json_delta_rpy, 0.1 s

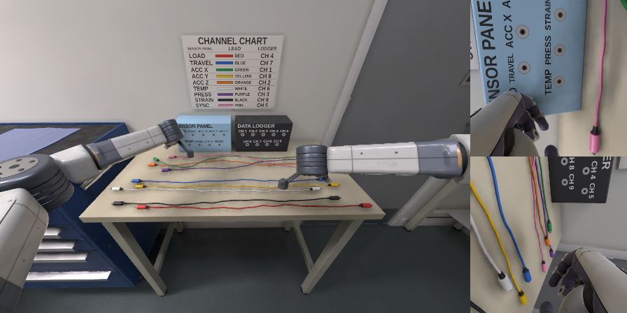R 559 -313 71, 4 -74 -67, 100 5 0, 11, tips 17 29 106, 17 66 108, 6 43 75, -10 40 66, -21 39 59. L 784 303 71, 32 67 -66, -92 39 -6, 11, tips 17 -28 106, 17 -66 108, 6 -44 74, -10 -40 66, -22 -39 60. Base. Head 0 34. Camera 137 0 432, 83 0 -55, 0 -100 0

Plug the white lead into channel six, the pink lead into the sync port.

{"right": {"position": {"x": 0.0, "y": 0.7, "z": -3.6}}, "left": {"position": {"x": -0.7, "y": 0.6, "z": -3.5}, "grip": 0.13}}
